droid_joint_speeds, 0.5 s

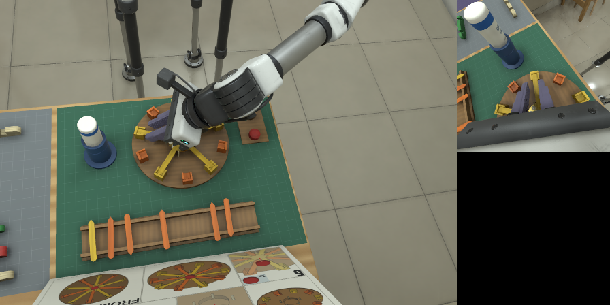R joints -46 85 95 112 62 63 59, 627 -211 46, -29 -59 -76, -90 44 1, 19. Torso joints 569. Camera 980 -266 694, -36 25 -90, 35 93 12

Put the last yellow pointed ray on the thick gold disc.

[0.38, 0.59, 0.20, -0.13, 0.43, -0.48, -1.76, 0.83, 0.000]
